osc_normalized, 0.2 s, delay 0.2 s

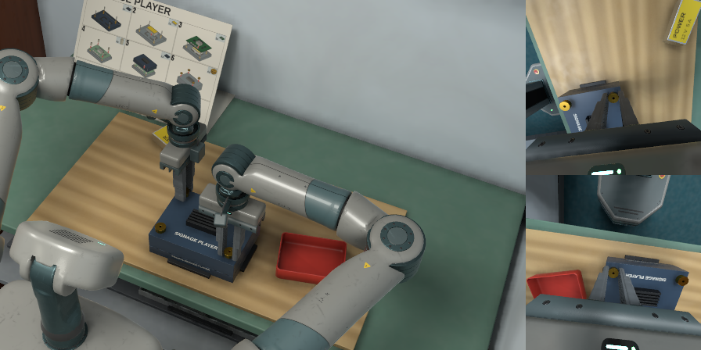R 502 -82 894, 0 0 -100, -1 100 0, 22. L 614 87 893, 0 0 -100, 100 -2 0, 24. Base. Camera -455 -482 2214, 65 23 -72, 40 -91 7

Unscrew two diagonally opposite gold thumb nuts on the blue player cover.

[0.000, 0.000, 0.000, 0.000, 0.000, -0.056, 0.46, 0.000, 0.000, 0.000, 0.000, 0.000, -0.041, 0.40, 0.000, 0.000, 0.000]
